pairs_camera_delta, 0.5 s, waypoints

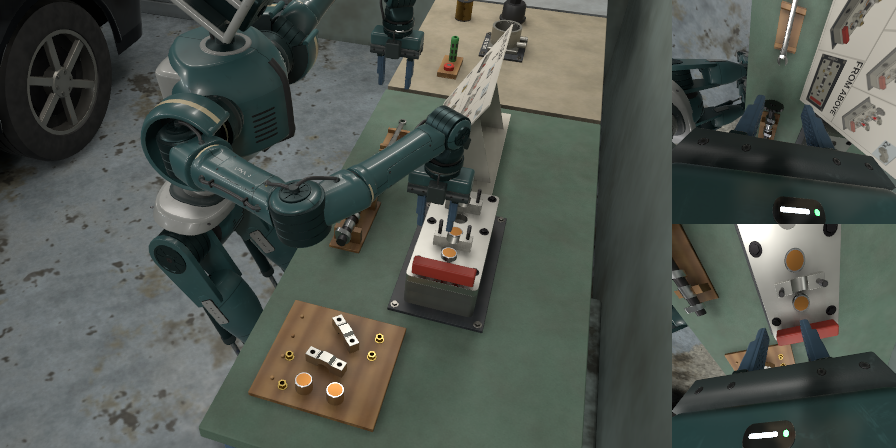R 189 -6 1226, 0 75 66, 95 21 -24, 44. L 136 -332 1499, 0 75 66, 95 21 -24, 52. Base. Camera 1823, 0 -75 -66

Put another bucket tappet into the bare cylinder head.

R: position x=-140 y=+131 z=-81 rotation rx=+0.0 ry=-0.2 rz=+0.2 | L: position x=+0 y=+0 z=+0 | base forward=+0 left=+0 turn_left=+0.0
